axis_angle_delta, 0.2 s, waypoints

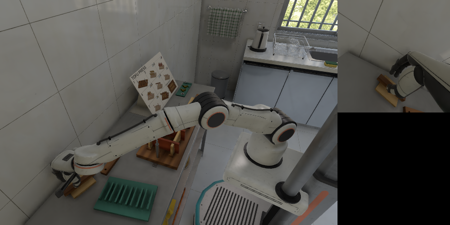R 723 555 71, 17 0 -99, 99 1 17, 36, tips 21 38 177, 34 95 178, 9 95 178, -14 57 94, -30 55 84. Base. Camera 137 736 799, 40 -67 -63, -86 -51 0

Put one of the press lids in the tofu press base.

position: 0.0 0.0 0.0; gripper: 3.6; thumb: 0.0 0.0 0.0; ring: 0.0 0.0 0.0; little: 0.0 0.0 0.0
base: 0.0 0.0 0.0
